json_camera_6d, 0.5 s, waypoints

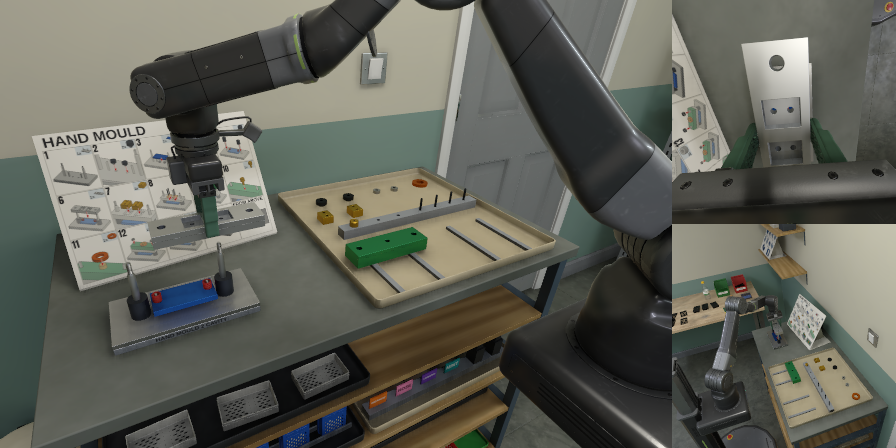R -215 -6 678, -3 88 48, 47 44 -77, 56. Base. Camera 499, 3 -88 -48
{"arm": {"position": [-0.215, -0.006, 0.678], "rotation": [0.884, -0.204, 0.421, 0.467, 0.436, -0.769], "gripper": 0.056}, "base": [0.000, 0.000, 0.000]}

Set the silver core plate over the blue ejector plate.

{"arm": {"position": [-0.268, 0.021, 0.663], "rotation": [0.882, -0.201, 0.426, 0.470, 0.436, -0.767], "gripper": 0.046}, "base": [0.000, 0.000, 0.000]}
